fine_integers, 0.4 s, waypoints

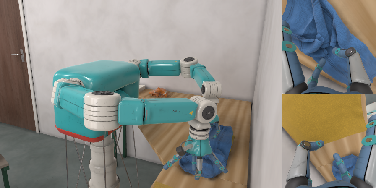R 541 -244 117, -1 -1 -100, -38 93 0, 35, tips 0 -24 123, 96 0 108, 0 24 123, -92 0 112. L 520 74 98, 0 0 -100, -100 5 0, 26, tips 0 20 123, 96 0 108, 0 -20 122, -95 0 110. Base. Camera 662 -901 564, -42 86 -28, 90 43 0
54080,-24381,11724,6069,-30755,95,3497,0,-2434,12324,9641,0,10820,0,2402,12290,-9205,0,11216,51986,7381,9782,21688,-22715,-54,2616,0,1976,12260,9644,0,10816,0,-1980,12240,-9502,0,10965,0,0,0

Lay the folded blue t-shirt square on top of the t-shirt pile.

54108,-24389,11720,6063,-30749,94,3512,0,-2429,12327,9582,0,10795,0,2435,12300,-9598,0,10825,52062,7042,6664,18165,-25673,-78,2373,0,1872,12356,9693,0,10862,0,-1901,12299,-9551,0,10883,17,-4,7
